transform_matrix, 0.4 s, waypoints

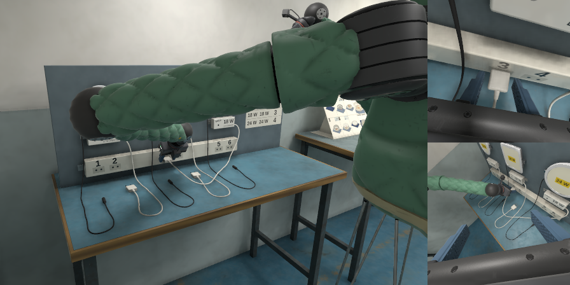R 705 -102 525, 29 70 -66, 85 -50 -16, 110. L 939 243 74, 67 1 -74, 1 -100 0, 50. Camera -199 709 527, 81 -50 -30, -52 -86 3
right matrix: 0.445 0.849 0.286 0.705 0.511 -0.503 0.697 -0.102 0.736 -0.164 -0.657 0.525; gripper: 0.110
left matrix: 0.742 0.013 0.670 0.939 0.011 -1.000 0.007 0.243 0.670 0.002 -0.742 0.074; gripper: 0.050

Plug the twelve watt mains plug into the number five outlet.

right matrix: 0.446 0.848 0.286 0.705 0.511 -0.503 0.697 -0.102 0.735 -0.165 -0.658 0.524
left matrix: 0.743 0.003 0.669 0.896 0.004 -1.000 0.001 0.230 0.669 0.002 -0.743 0.110
